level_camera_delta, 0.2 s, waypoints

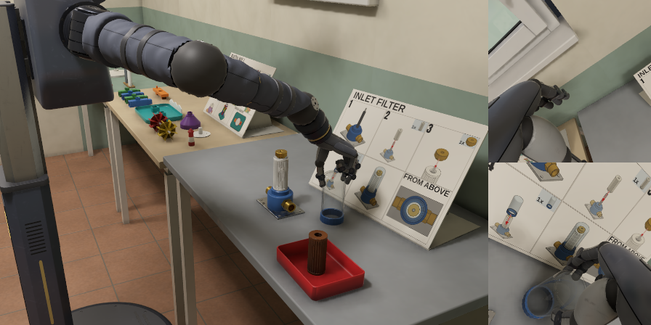R 215 484 1074, 0 100 0, 93 0 37, 48, tips 15 16 124, 24 78 125, 6 78 125, -10 41 64, -21 40 57. L 46 -1 1404, 0 100 0, -87 0 -49, 96, tips 15 12 123, 21 -106 124, 4 -106 125, -13 -107 122, -28 -104 102. Camera 595, 0 38 93, 100 1 0

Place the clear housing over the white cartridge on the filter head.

R499496499500497500485t502532492i498484497m500483496r500500498l501501498 L501500500
